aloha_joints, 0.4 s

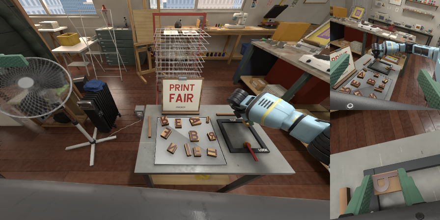R joints 84 41 -84 73 -137 101 118, 554 -452 56, 2 -66 -75, -100 -5 2, 41. L joints 37 46 41 132 -53 83 -7, 275 291 456, 36 -93 -7, -93 -36 -1, 110. Torso joints 496. Base. Camera 124 5 543, 71 4 -71, 6 -100 0
[0.653, 0.799, 0.718, 2.311, -0.933, 1.442, -0.115, 1.00, 1.463, 0.720, -1.466, 1.272, -2.398, 1.762, 2.067, 0.37, 0.496, 0.000, 0.000, 0.000]

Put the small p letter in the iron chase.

[0.653, 0.799, 0.718, 2.311, -0.933, 1.442, -0.115, 1.00, 1.447, 0.713, -1.470, 1.257, -2.406, 1.743, 2.074, 0.29, 0.496, 0.000, 0.000, 0.000]
